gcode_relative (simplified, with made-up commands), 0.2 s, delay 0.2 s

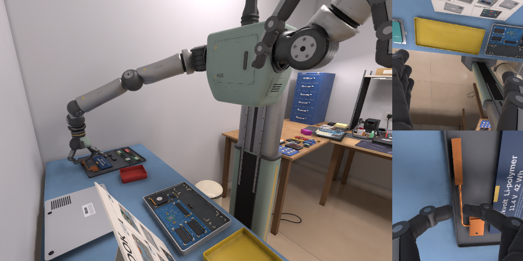R 582 -568 34, -2 0 -100, -100 -6 2, 12, tips 0 -16 129, 23 103 129, 0 14 131, -23 102 129. L 412 362 514, 0 0 -100, 0 -100 0, 126, tips 0 76 145, 23 -74 147, 0 -74 147, -23 -74 147. Base. Camera 690 464 482, -62 -73 -28, -77 64 3

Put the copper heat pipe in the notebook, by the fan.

T1 G91 G1 X-1.5 Y-1.2 Z-7.3 A-0.4 B-0.2 C-0.5 S11.8
